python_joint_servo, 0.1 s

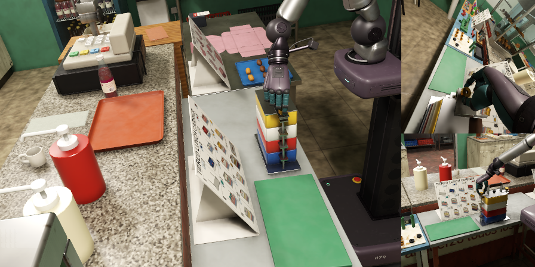R joints 0 24 30 108 32 30 -74, 439 282 252, 0 0 -100, 27 96 0, 10, tips 11 28 124, 20 63 125, 7 43 71, -10 40 64, -21 40 57. Torso joints 757. Base. Camera 688 1254 872, 1 -83 -56, -99 7 -13
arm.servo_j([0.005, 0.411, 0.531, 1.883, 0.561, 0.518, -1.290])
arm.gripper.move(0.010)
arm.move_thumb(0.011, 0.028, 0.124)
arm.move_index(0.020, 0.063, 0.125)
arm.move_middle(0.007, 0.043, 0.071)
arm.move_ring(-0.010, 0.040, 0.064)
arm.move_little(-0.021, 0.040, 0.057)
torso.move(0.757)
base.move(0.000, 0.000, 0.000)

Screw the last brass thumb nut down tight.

arm.servo_j([0.004, 0.410, 0.530, 1.884, 0.561, 0.519, -1.288])
arm.gripper.move(0.000)
arm.move_thumb(0.018, 0.034, 0.122)
arm.move_index(0.016, 0.058, 0.124)
